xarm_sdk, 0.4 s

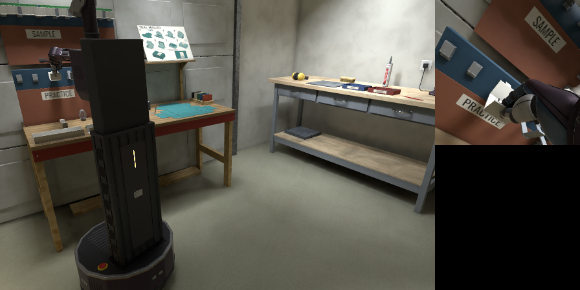R 763 -116 1075, 33 -9 -94, 87 -37 34, 0, tips 12 36 105, 20 44 106, 5 46 104, -9 36 47, -18 35 43. Base. Camera -1181 688 1301, 58 -74 -36, -79 -62 1
arm.set_servo_cartesian([762.6, -115.9, 1074.7, 160.1, -2.7, 68.1])
arm.set_gripper_position(0)
arm.move_thumb(12.2, 35.6, 104.6)
arm.move_index(20.4, 43.9, 105.9)
arm.move_middle(4.9, 46.1, 104.4)
arm.move_ring(-8.9, 35.9, 46.8)
arm.move_little(-18.3, 34.9, 42.6)
base.move(0.0, 0.0, 0.0)

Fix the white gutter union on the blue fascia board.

arm.set_servo_cartesian([762.2, -115.1, 1073.0, 159.4, -2.6, 68.1])
arm.move_thumb(24.7, 83.3, 63.3)
arm.move_index(11.6, 15.6, 87.9)
arm.move_middle(3.1, 20.0, 83.8)
arm.move_ring(-9.1, 36.1, 46.5)
arm.move_little(-17.8, 34.4, 43.4)
